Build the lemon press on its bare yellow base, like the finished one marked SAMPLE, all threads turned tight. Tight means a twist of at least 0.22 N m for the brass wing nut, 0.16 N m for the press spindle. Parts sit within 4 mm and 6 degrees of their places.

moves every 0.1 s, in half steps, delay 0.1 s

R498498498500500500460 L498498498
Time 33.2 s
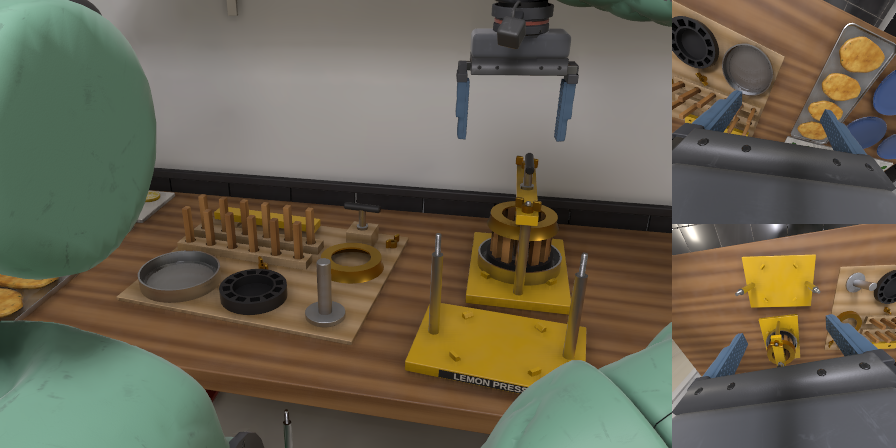C525 R550563450500600500401500514110e622527346 L400587495500600500401500514110e296551424

R484502503500500500460 L486488493
R463510510500502500460 L469474488
R437522521500502500460e469478555 L445456481
R412530530500502500460e457470572 L423442474
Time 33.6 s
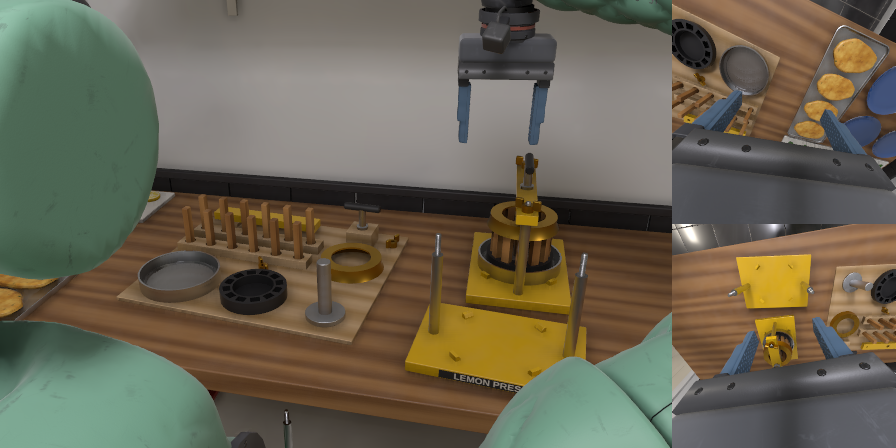C525 R543566453500600500401500515058e618524352 L393582493500600500401500514110e292551420

R398534533500504500468e450472584 L413438472
R392538537502504500500e444476591 L415436470
R394540539502504500500e438478593 L433448475
R398540539500504500500e434482593 L455462484
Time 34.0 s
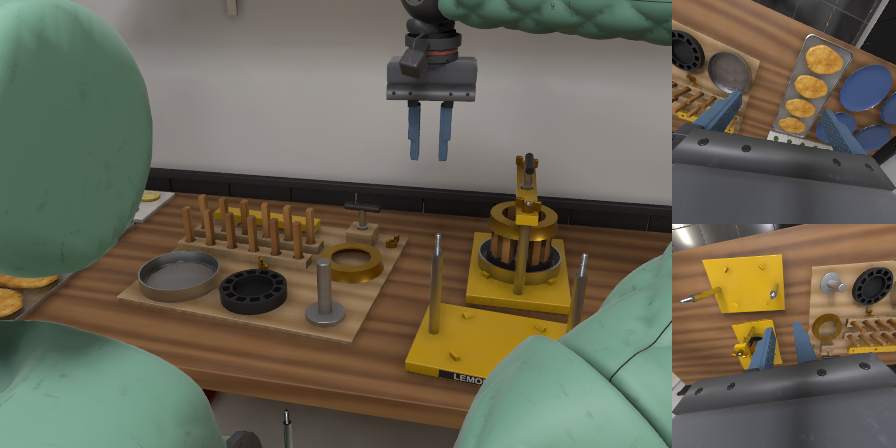C525 R523574460500600500402500518026e611519364 L378571488500600500401500514110e284550412

R402538537500504500500e432488591 L478480491
R400540537502504502500e430492591
R398540537502504502500e426494589
R398538535502504502500e420498588
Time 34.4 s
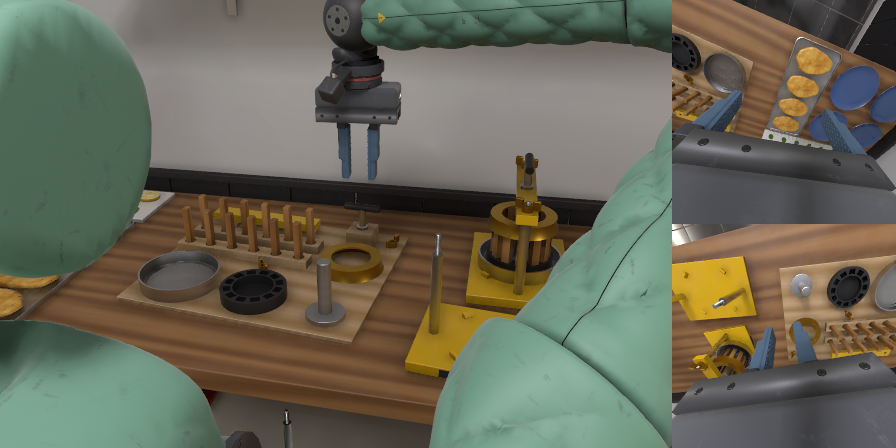C525 R500583469500600500402500521026e596515382 L373567486500600500401500514110e281550408

R396540535500504500500e414504588
R400538537500504500500e412508584
R396540537502504502500e410512584
R400536535502504502500e410516578
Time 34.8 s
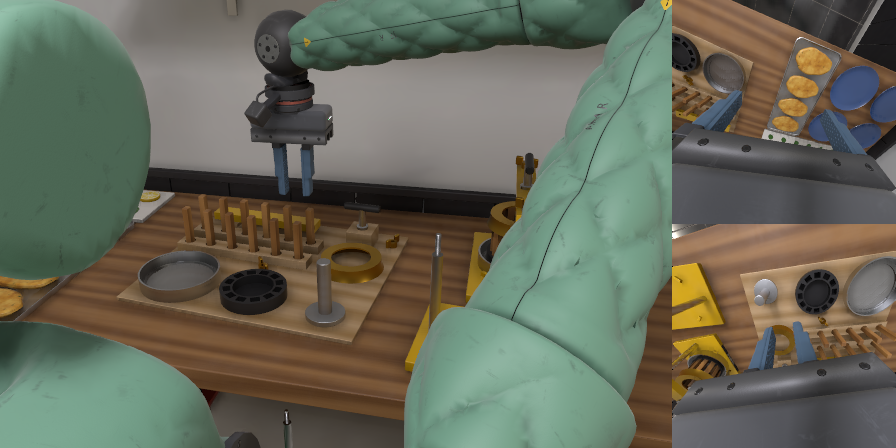C525 R477593477501600499403501524026e578514399 L373568486500600500401500514110e281550408

R400538535502504500500e404520576
R402538537502504500500e403526571
R400538537502504502500e401530569
R398538537500504502500e399536567
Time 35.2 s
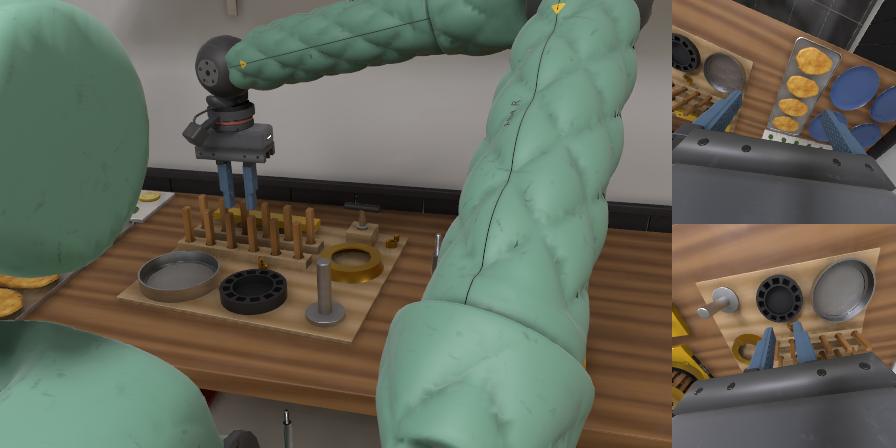C525 R451603487501600500404501527026e553517417 L373567486500600500401500514110e281550408

R396538537500504500500e393540563
R398538537502504500500e391544559
R400538537502504502500e393546551
R400538535502504502500
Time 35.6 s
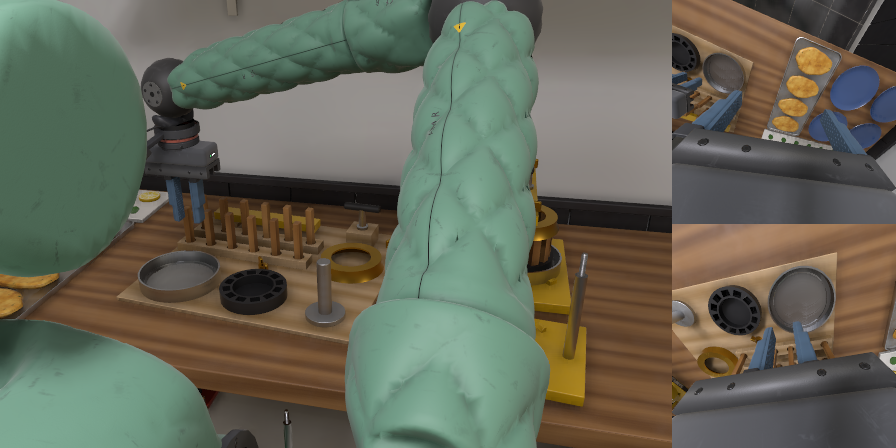C525 R430611494501600499405501530026e536522425 L373568486500600500401500514110e281550408

R406546534502504500500
R420558530502504500500
R445564519
R478556509e457546522
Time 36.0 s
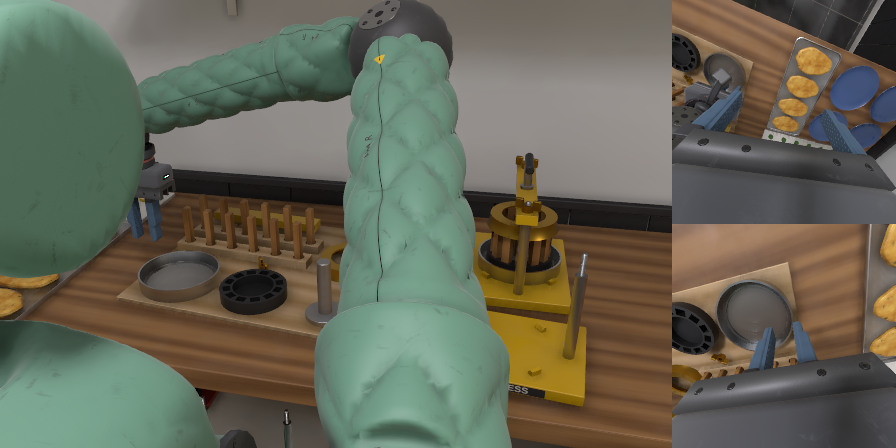C525 R410625502501600499406501533026e512534435 L373568486500600500401500514110e282550408

R496538502
R502520498
R502508498
R502502498
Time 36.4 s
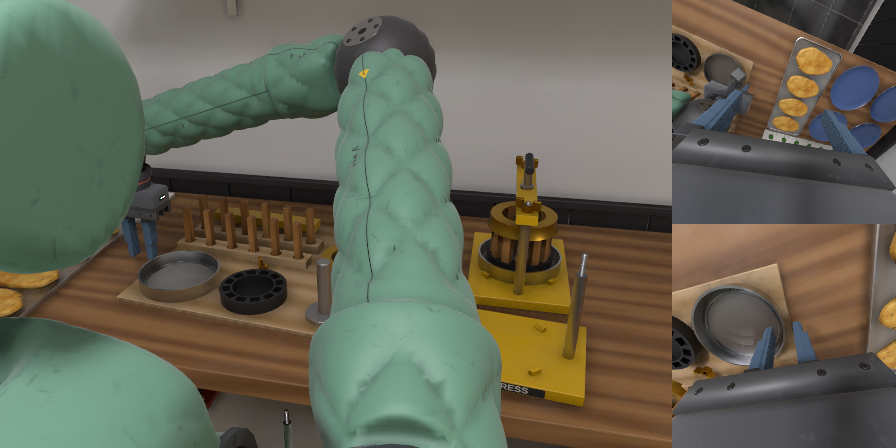C525 R409632502500600500406500533026e511537436 L373567486500600500401500514110e282549408

R502500498
hold
hold
hold
hold
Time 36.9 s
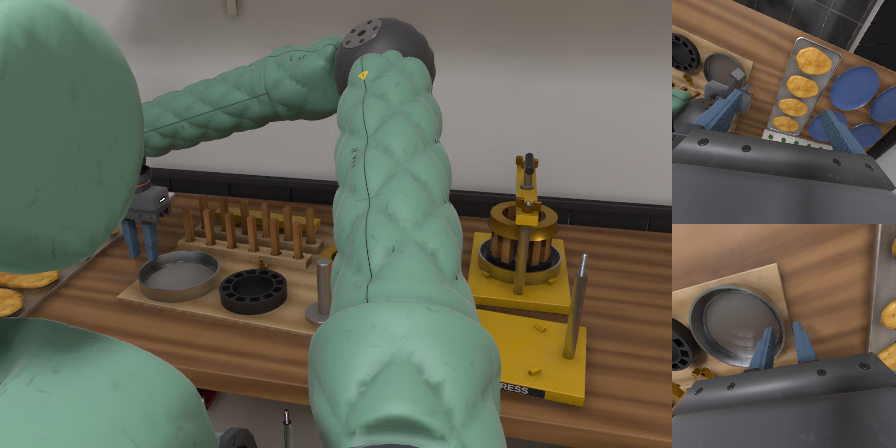C525 R409632502500600500406500533026e511537436 L373567486500600500401500514110e282549408

hold
R502494496 L502494496
L504492494
R504494496
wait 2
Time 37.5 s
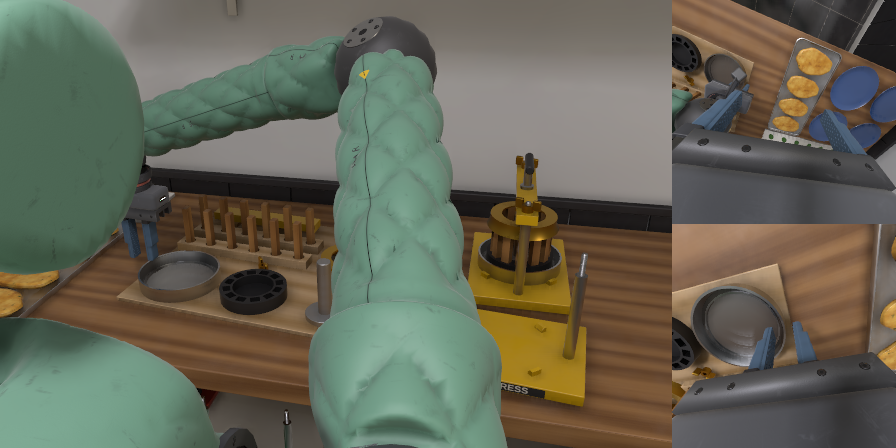C525 R409632502500600500406500533026e511537436 L373567486500600500401500514110e282549408

hold
R502514498
R502528498
R502528498
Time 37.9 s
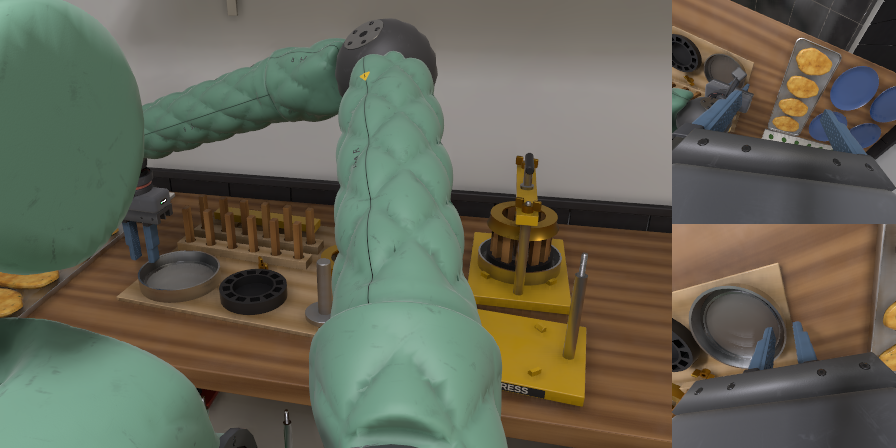C525 R409634502500600500406500533026e511537436 L373567486500600500401500514110e282549408

R502518498
R502508496
R500502496
hold
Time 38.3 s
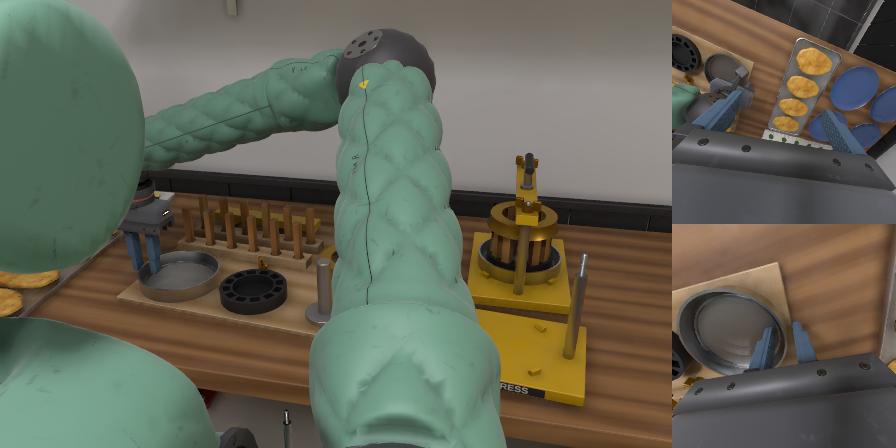C525 R409638502500600500406500533026e511540437 L373567486500600500401500514110e282549408

R502496498500500500474
R502496498
hold
hold
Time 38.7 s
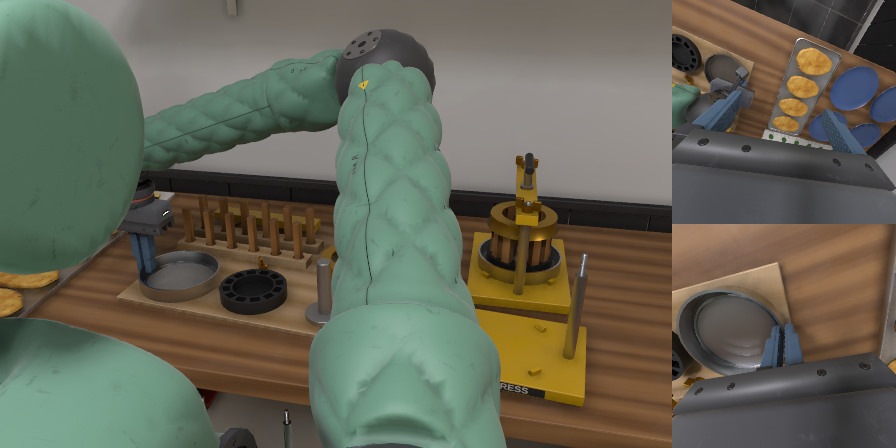C525 R409638502500600500406500533003e511540437 L373567486500600500401500514110e282549408

hold
hold
R502472498
R502442498
R506408496e494470490
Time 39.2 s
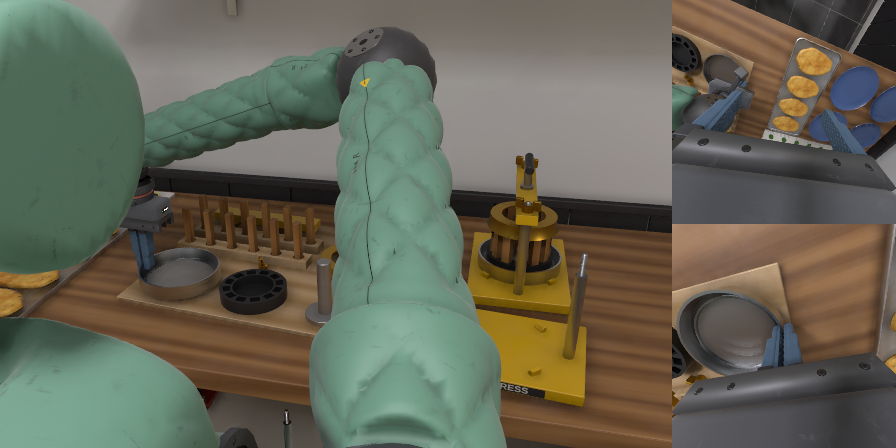C525 R409633502500600500406500533004e512538436 L373567486500600500401500514110e282549408

R516390491500502500500e501458484
R543392484500508500500e527456479
R571416475500516498500e551462478
R596440470500522498500e569466475
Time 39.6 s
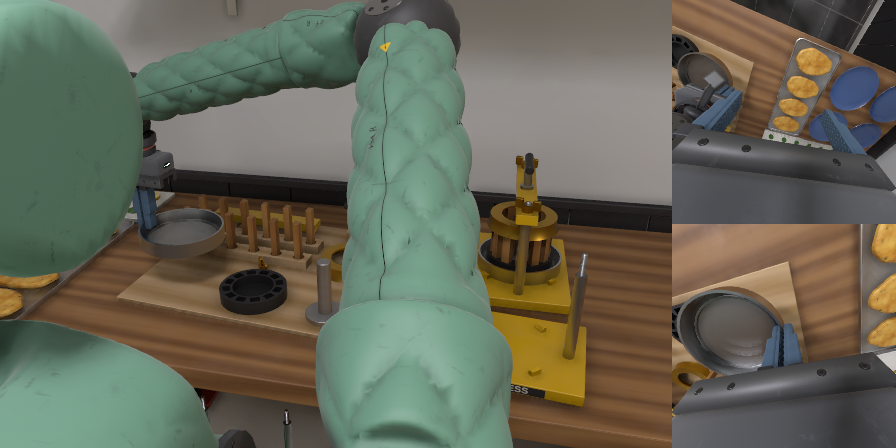C525 R417612499500600501408499539004e521525430 L373567486500600500401500514110e282549408

R612460465498524500500e582470470
R618470464498524500500e586476466
R614470463498524498500e582480464
R612472463498524498500e578482462
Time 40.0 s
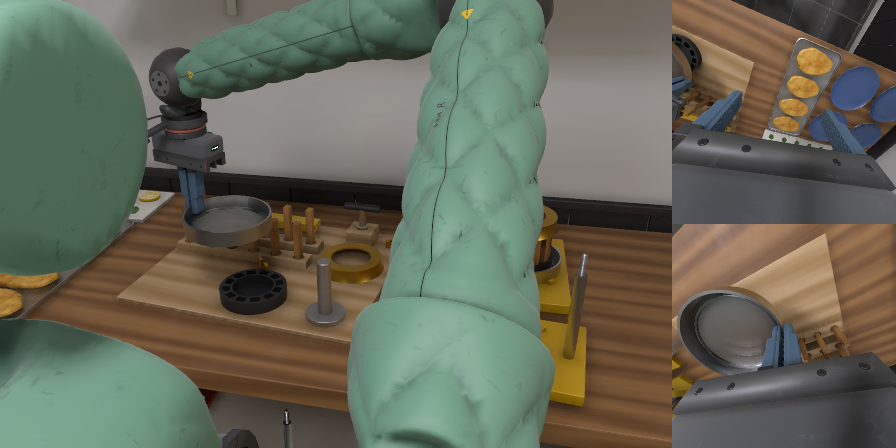C525 R439605493499600501415499553004e538518423 L373567486500600500401500514110e282549408

R612472463500524498500e580484458
R614472463500526498500e580486454
R616472463498526500500e576490452
R618472464498524500500e577492448
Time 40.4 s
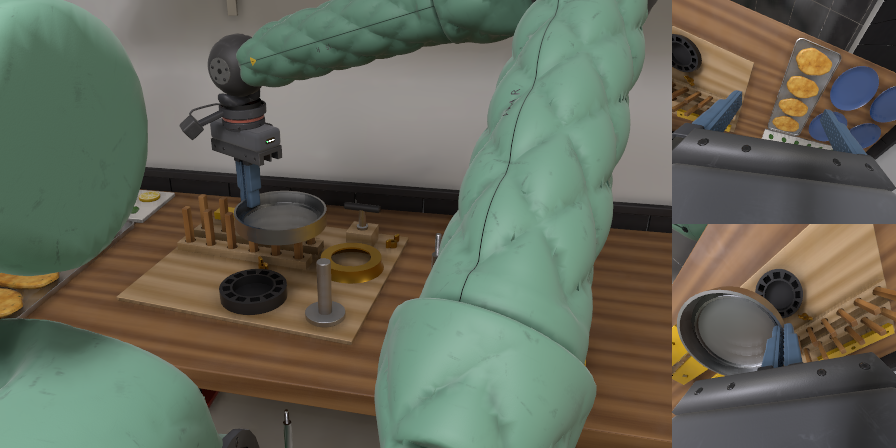C525 R467599485499600501429499570004e563510407 L373567486500600500401500514110e281550408

R616472461498524498500e575494445
R614470463498524498500e569498445
R614470463498524498500e569500441
R616470463500526498500e569504439
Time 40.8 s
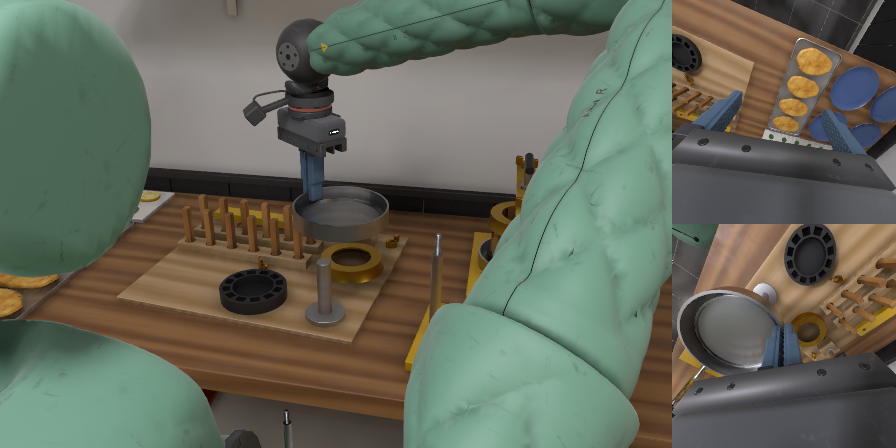C525 R492593477500600500443499582004e581508391 L373567486500600500401500514110e281550408

R616472463500526498500e565506437
R616472461498524500500e577534442
R614472463498524500500e579548446
R614472463498524500500e567536441
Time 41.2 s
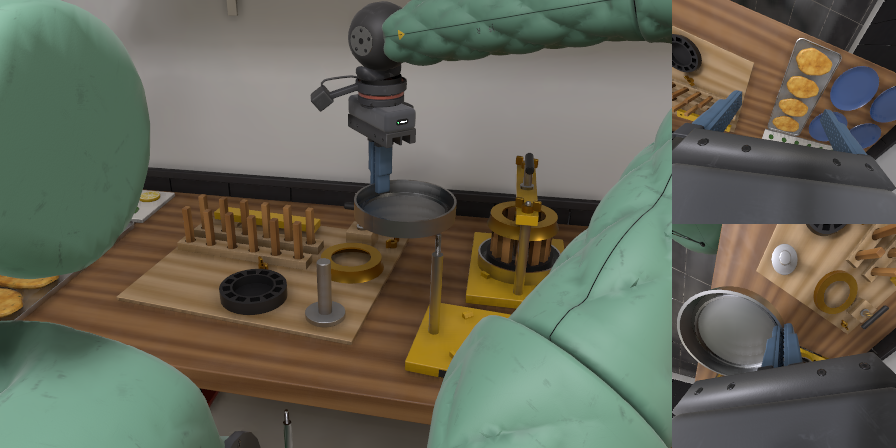C525 R516588470499600501459499591004e600513375 L373567486500600500401500514110e281550408

R616472463498526498500e565542439
R614476463498526498500e565556445
R604490465500524500500e554550449
R583520472500518500500e540540462
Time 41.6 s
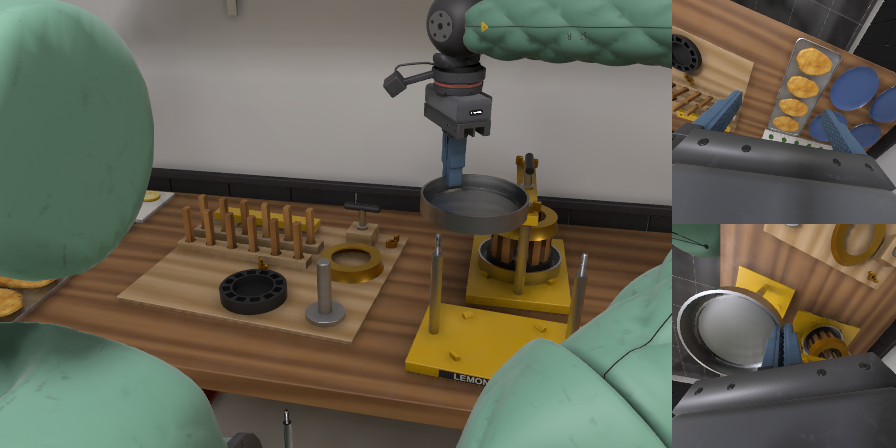C525 R538584463500600500475499597004e612521362 L373567486500600500401500514110e281550408

R559550481498512498500e533554488
R530576491e525564513
R510594496e515554523
R500602498e505538526
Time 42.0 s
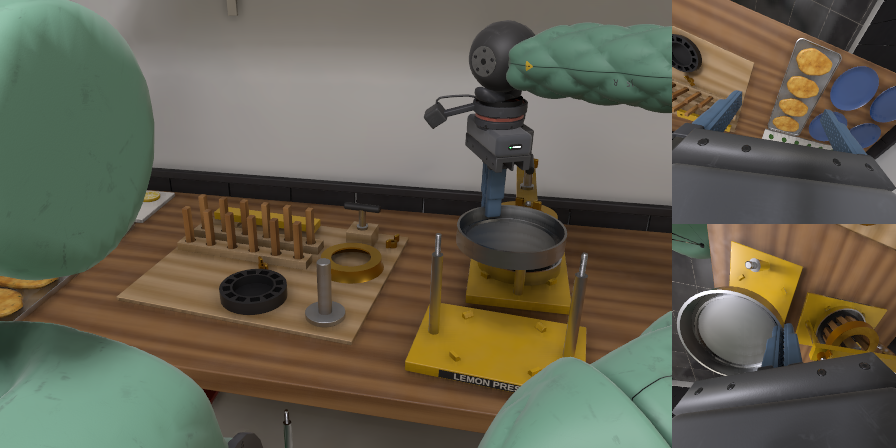C525 R549597460500600500482500598004e621533355 L373567486500600500401500514110e281550408

R498606496e503536528
R498598496e507550530
R500582496e509560528
R502556496e503540522
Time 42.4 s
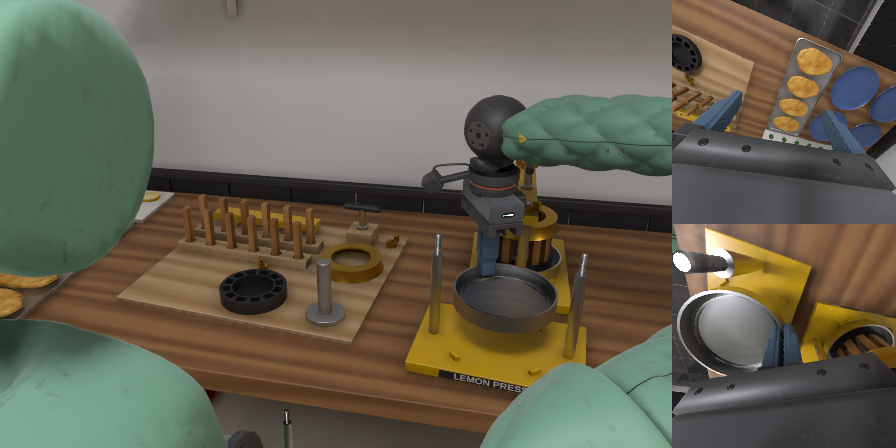C525 R549622460500600500482500598004e624546360 L373567486500600500401500514110e281550408

R500528498
R498510498
R498502496
R500498496
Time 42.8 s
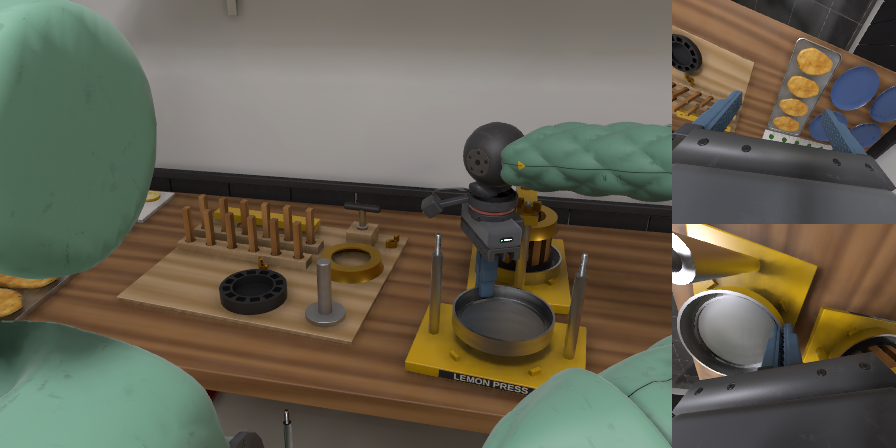C525 R549627460500600500482500598004e624548360 L374567486500600500401500514110e281550408

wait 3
R500496498
R498496498
hold
R498496498
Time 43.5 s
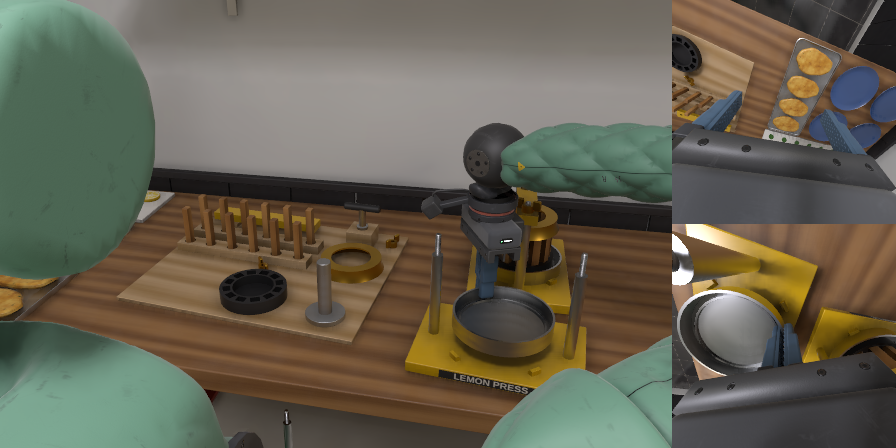C525 R549627460500600500482500598004e624548360 L373567486500600500401500514110e281550408

hold
hold
R500498498
R494508500
R490520502
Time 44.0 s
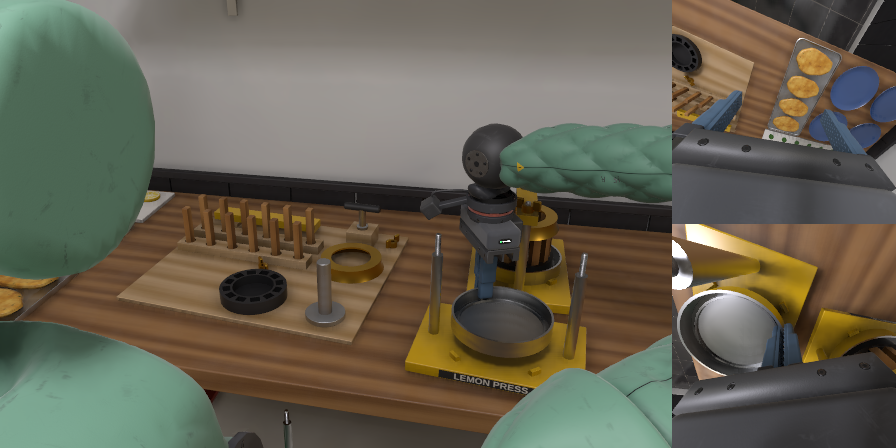C525 R549628460500600500482500598004e624548361 L373567486500600500401500514110e281550408

R492524500
R498524498
R500516498
R500508496
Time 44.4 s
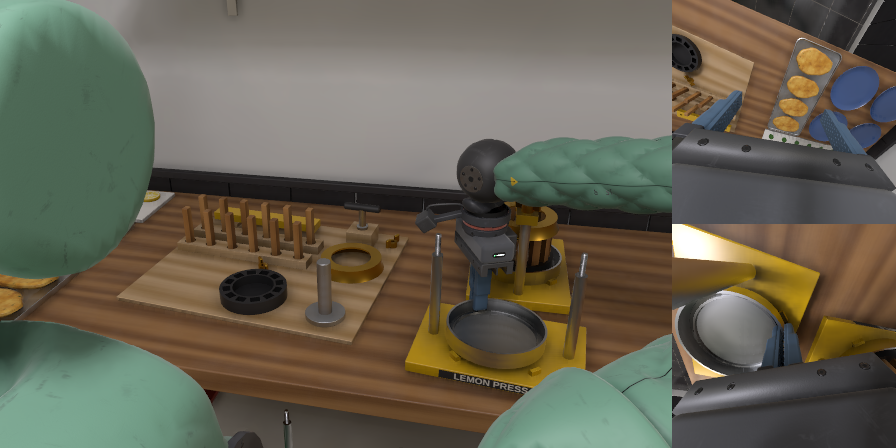C525 R547633461500600500482500598004e624550363 L373567486500600500401500514110e281550408

R500510496
hold
hold
R500506498498500500500
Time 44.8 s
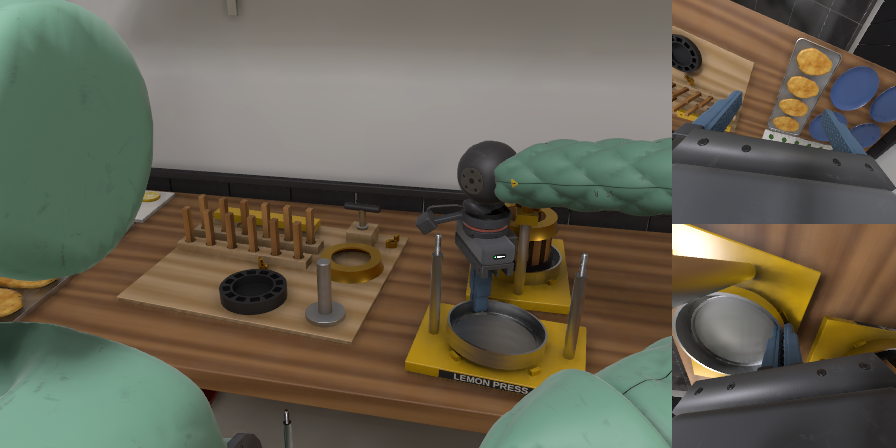C525 R548634460500600500482500598004e624550363 L373567486500600500401500514110e281550408

hold
hold
R500496498500500500500
hold
hold
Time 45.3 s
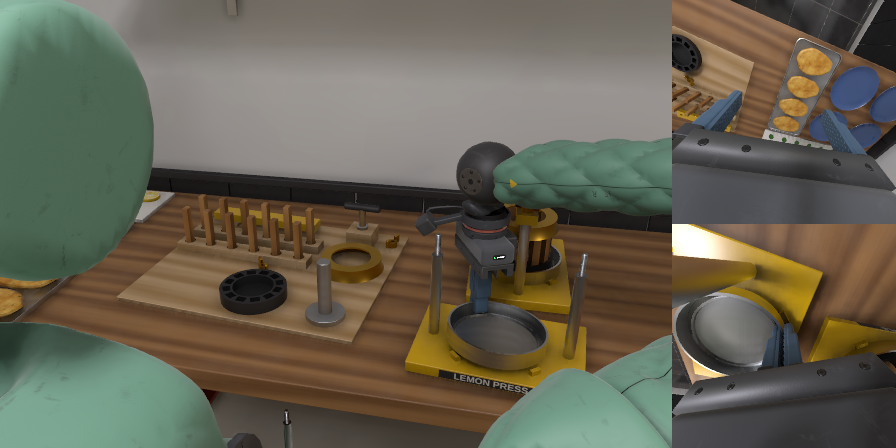C525 R548634460501600499482501598004e624550364 L373567486500600500401500514110e281550408

hold
R500496498500500500500
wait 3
R500496498498500500521
R500498498500500500500
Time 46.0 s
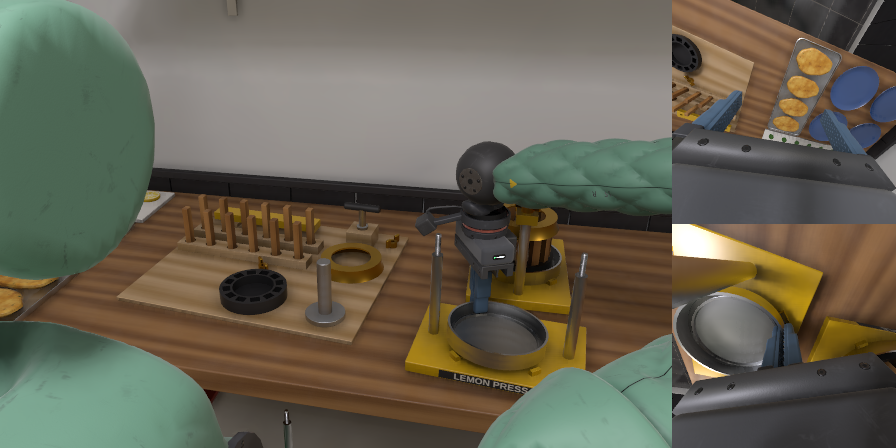C525 R548634460501600499482501598004e624550363 L373567486500600500401500514110e281550408

hold
hold
hold
hold
R500500498502500504500
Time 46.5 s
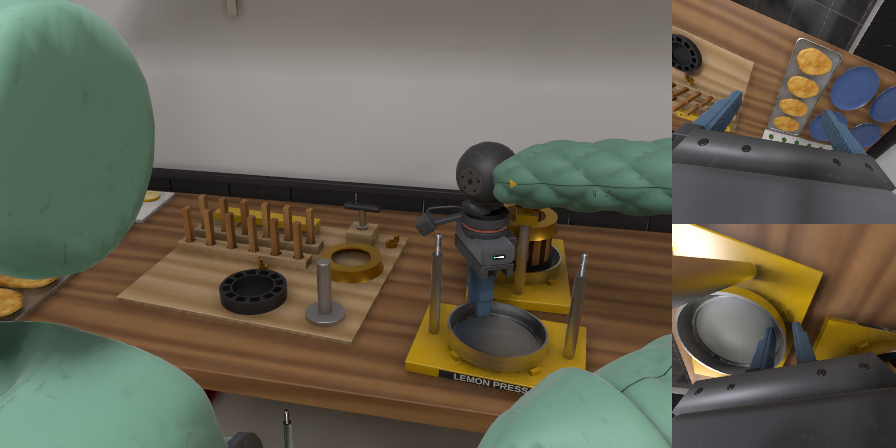C525 R548634460501600499482501598025e624550364 L373567486500600500401500514110e281550408

R500502498502502508500
R500500498500502510500
R500496498500500508500
R500496498500500504500
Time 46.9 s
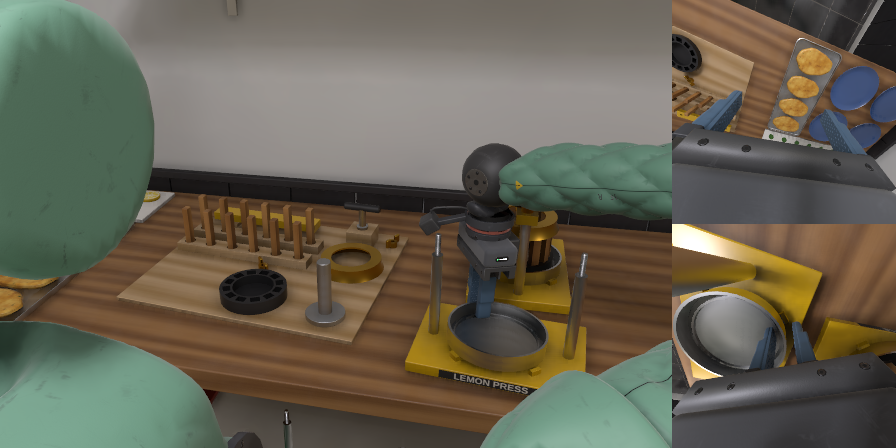C525 R548635460496600499483500598025e625552362 L373567486500600500401500514110e281550408

hold
hold
R500498498500500500476
hold
hold
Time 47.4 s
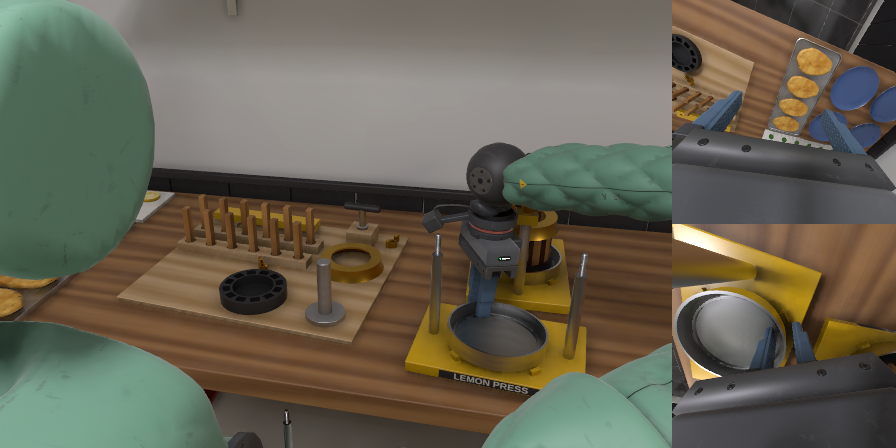C525 R548635460494600499483500598024e625553361 L373567486500600500401500514110e281550408

hold
hold
hold
R500496498500500498500
R502496498500500496500
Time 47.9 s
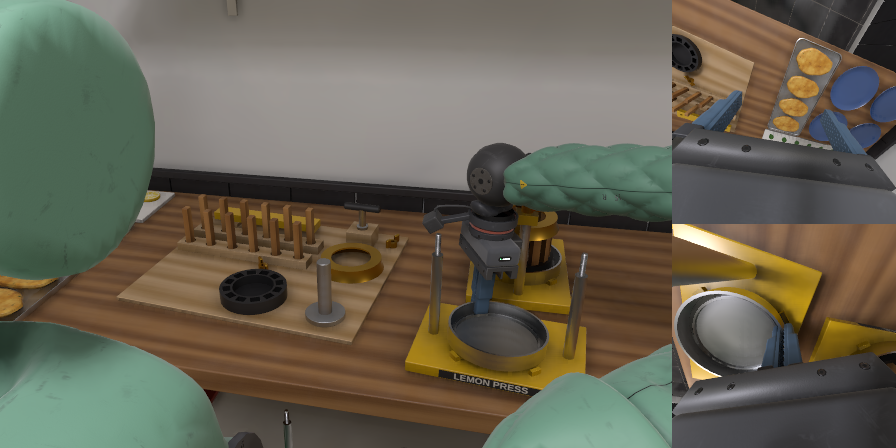C525 R548635460494600499483500598003e625552361 L374567486500600500401500514110e281550408

R502496498500500494500
R502494498500500494500
R504494496500500496500
R504496496500500496500
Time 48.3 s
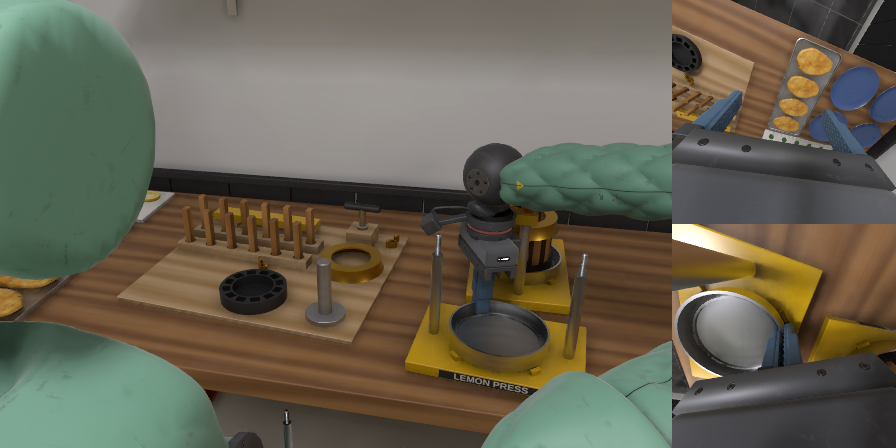C525 R548635460498600500482500598003e625552362 L374567486500600500401500514110e281550408

R502500498
R500502498
R500502496
R500500496
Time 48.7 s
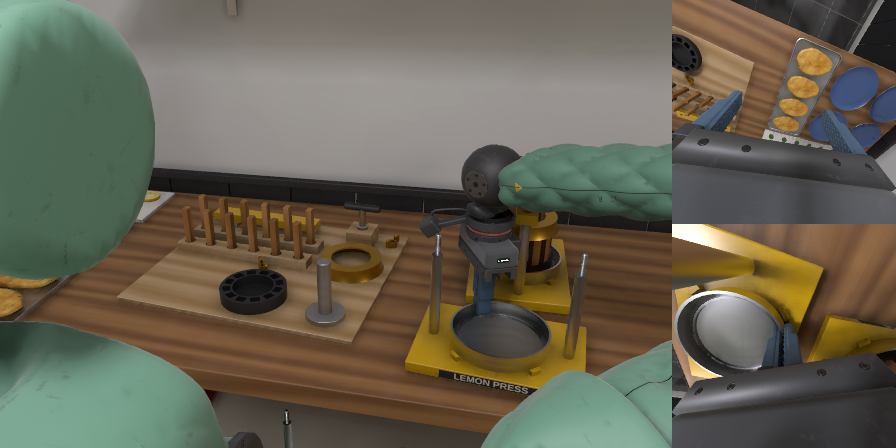C525 R549635460500600500482500598004e625552362 L373567486500600500401500514110e281550408

R500498498
hold
hold
R500496498500500500521
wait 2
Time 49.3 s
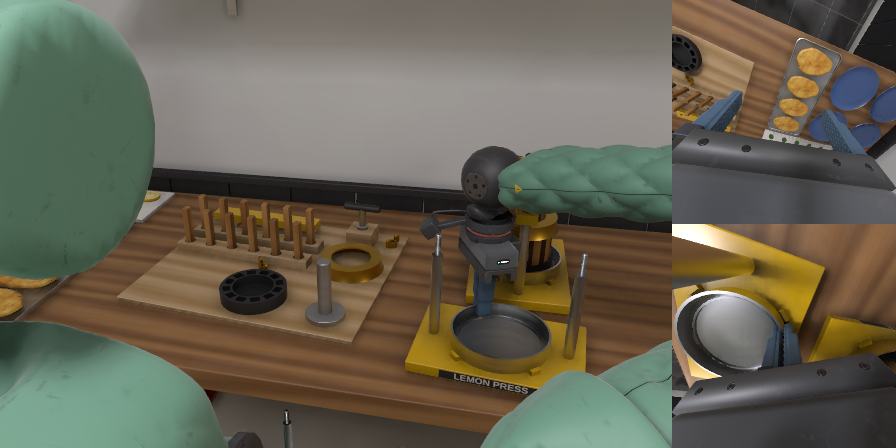C525 R549636460500600500482500598003e625552362 L373567486500600500401500514110e281550408

hold
hold
hold
R498472498
R494450502500500500506e489480512
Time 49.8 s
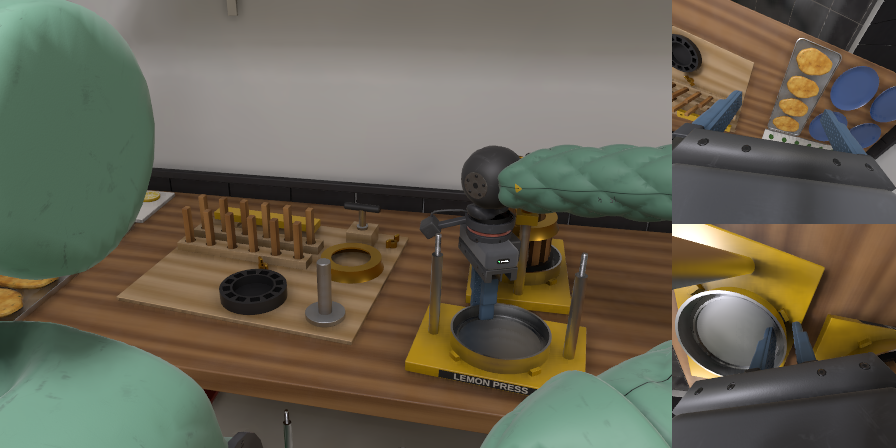C525 R549635460500600500482500598024e625551362 L373567486500600500401500514110e281550408

R479448515500492500500e479476531
R458462532500484500500e467476555
R433478553500474500500e450480586
R413490566500466500500e437482603
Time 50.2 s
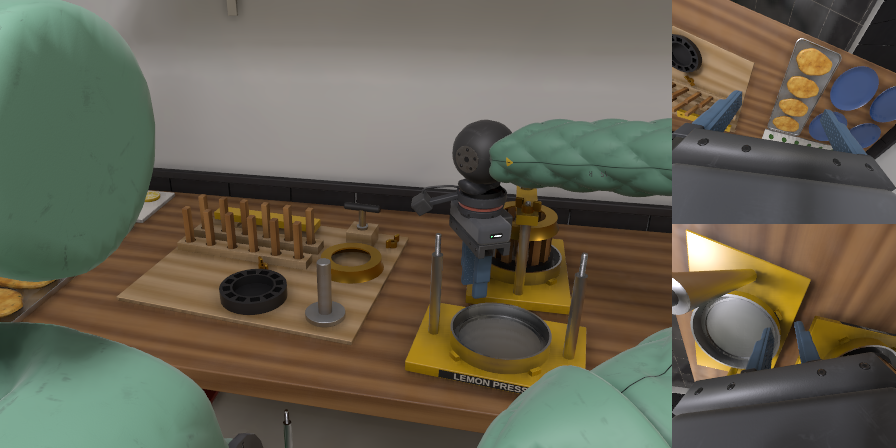C525 R544626464500600500477500597030e621547366 L373567486500600500401500514110e281550408

R399498559502464500500e431486605
R394496543502464500500e431488595
R389496525500462500500e432494589
R391496513502464500500e434498579
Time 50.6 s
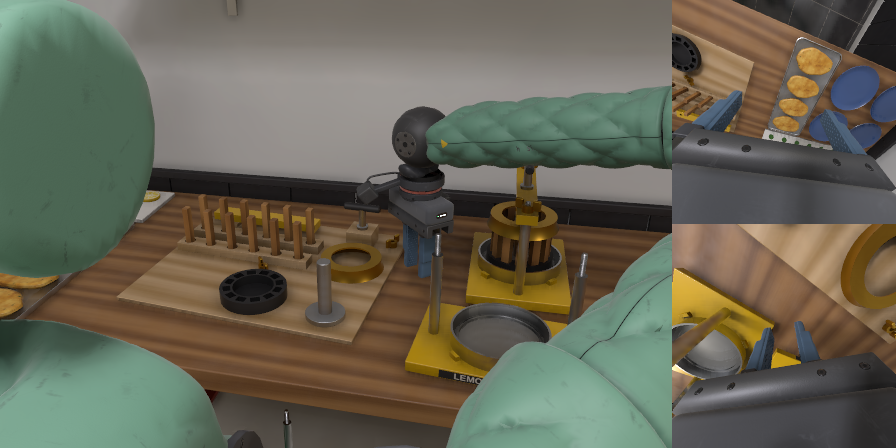C525 R520626477500600499448501586030e604542390 L373567486500600500401500514110e281550408

R389496509502464500500e432500577
R387496509500462502500e428502577
R387498509500462502500e424504575
R389498509502464500500e423506570
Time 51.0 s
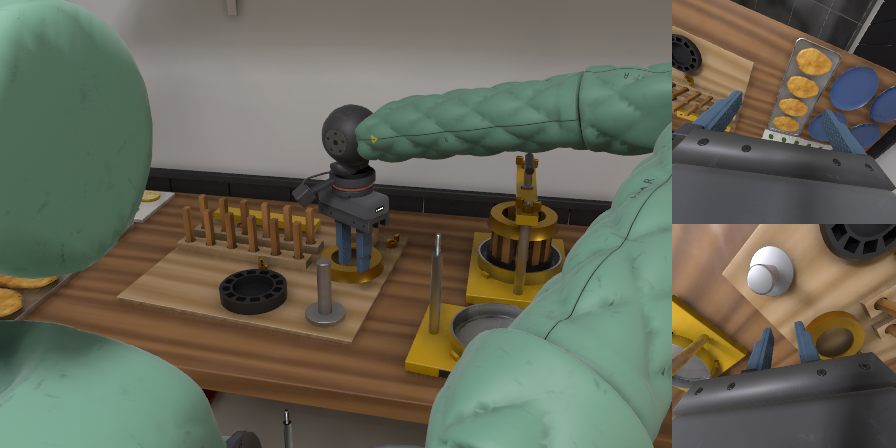C525 R495625480500600500426500568030e590540405 L373567486500600500401500514110e281550408

R386498507500464500500e416510572
R390496507500464502500e417510566
R398498507500464502500e419512560
R418506504500470500500e430518551
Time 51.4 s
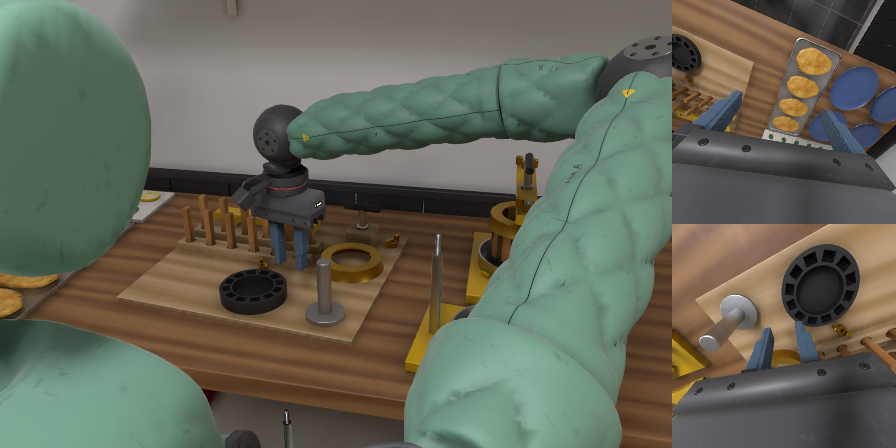C525 R469625482500600500410500544030e572540418 L373567486500600500401500514110e281550408

R448520504502482500500
R474530501502492502500
R492526498
R500514498
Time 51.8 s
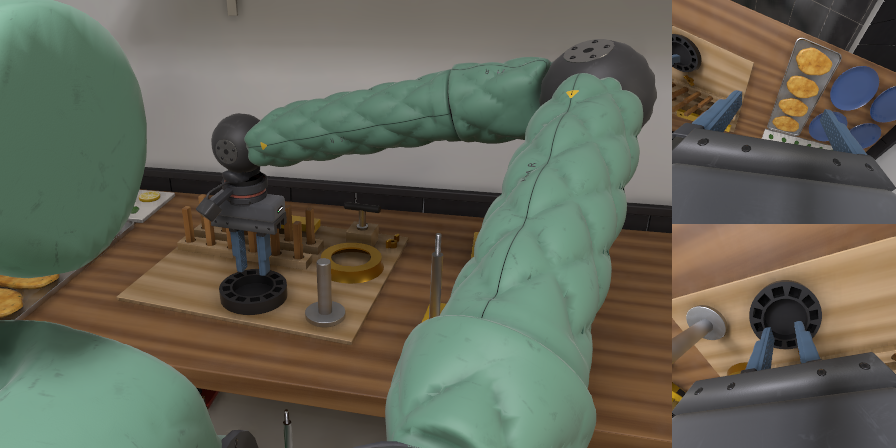C525 R459630483500600500406500533030e567543422 L373567486500600500401500514110e282550408

R502504498
R500502496
hold
hold
